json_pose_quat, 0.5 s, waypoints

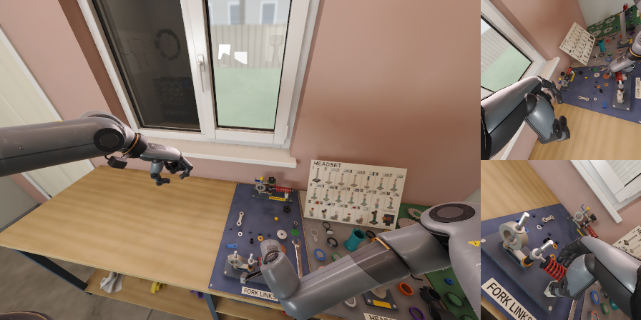R 410 -47 88, 1 -12 -99, 99 13 0, 44, tips 17 17 123, 26 77 125, 6 77 124, -15 79 121. L 470 266 392, 0 -1 -100, -73 68 -1, 13, tips 17 -25 108, 26 -67 109, 6 -44 75, -13 -40 67. Base. Camera 137 13 727, 81 12 -58, 15 -99 0
{"right": {"position": [0.410, -0.047, 0.088], "rotation": [0.043, 0.658, 0.751, -0.039], "gripper": 0.044, "thumb": [0.017, 0.017, 0.123], "index": [0.026, 0.077, 0.125], "middle": [0.006, 0.077, 0.124], "ring": [-0.015, 0.079, 0.121]}, "left": {"position": [0.470, 0.266, 0.392], "rotation": [0.001, 0.397, -0.918, 0.005], "gripper": 0.013, "thumb": [0.017, -0.025, 0.108], "index": [0.026, -0.067, 0.109], "middle": [0.006, -0.044, 0.075], "ring": [-0.013, -0.040, 0.067]}, "base": [0.000, 0.000, 0.000]}

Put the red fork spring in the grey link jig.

{"right": {"position": [0.410, -0.047, 0.100], "rotation": [0.042, 0.656, 0.753, -0.039], "gripper": 0.043, "middle": [0.006, 0.076, 0.124], "ring": [-0.015, 0.077, 0.121]}, "left": {"position": [0.470, 0.266, 0.391], "rotation": [0.002, 0.398, -0.917, 0.005], "thumb": [0.018, -0.025, 0.107], "ring": [-0.013, -0.040, 0.066]}, "base": [0.000, 0.000, -0.001]}
